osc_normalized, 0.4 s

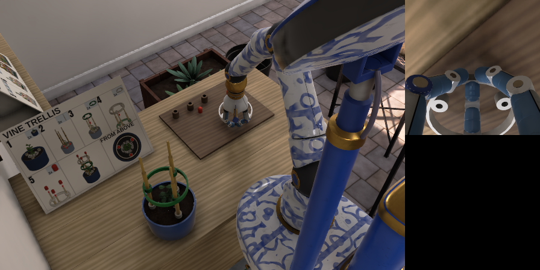R 514 -131 41, 4 -4 -100, 94 34 3, 6, tips 0 -14 146, 12 5 148, -5 3 145. Base. Camera -258 543 1101, 56 -38 -74, -60 -80 -5

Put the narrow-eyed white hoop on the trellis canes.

[-0.002, 0.001, 0.163, 0.010, 0.008, 0.000, 0.94, 0.000, 0.000, 0.000, 0.000, 0.000, 0.000, 0.000, 0.000, 0.000, 0.000, 0.000, 0.000]
